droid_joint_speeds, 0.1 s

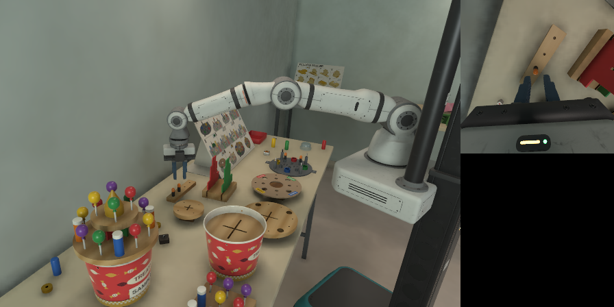R joints -47 76 36 0 68 77, 580 548 84, 0 0 -100, -50 -86 0, 24. Torso joints 541. Base. Camera -346 1158 642, 67 -63 -39, -67 -74 4

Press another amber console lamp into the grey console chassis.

[0.00, -0.01, 0.02, 0.00, -0.01, 0.00, 0.78, 0.000, 0.000, 0.000, 0.00]
